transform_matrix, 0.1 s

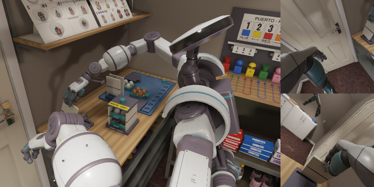R 778 -65 213, 30 29 -91, 23 90 37, 4, tips 22 45 154, 29 69 155, 6 70 155. L 547 417 304, 1 0 -100, -100 -1 -1, 119, tips 22 14 152, 30 -130 154, 6 -130 154. Base. Camera 99 837 931, 23 -83 -51, -95 -29 5
right matrix: -0.926 0.229 0.300 0.778 0.318 0.901 0.294 -0.065 -0.203 0.367 -0.908 0.213; gripper: 0.004; thumb: 0.022 0.045 0.154; index: 0.029 0.069 0.155; middle: 0.006 0.070 0.155
left matrix: 0.006 -1.000 0.011 0.547 -1.000 -0.006 0.001 0.417 -0.001 -0.011 -1.000 0.304; gripper: 0.119; thumb: 0.022 0.014 0.152; index: 0.030 -0.130 0.154; middle: 0.006 -0.130 0.154
base: 0.000 0.000 0.000

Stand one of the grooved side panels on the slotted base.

right matrix: -0.921 0.227 0.317 0.776 0.326 0.893 0.309 -0.068 -0.213 0.388 -0.897 0.213; gripper: 0.000; thumb: 0.025 0.064 0.147; index: 0.029 0.056 0.150; middle: 0.006 0.064 0.152
left matrix: 0.006 -1.000 0.010 0.547 -1.000 -0.006 0.002 0.417 -0.002 -0.010 -1.000 0.304
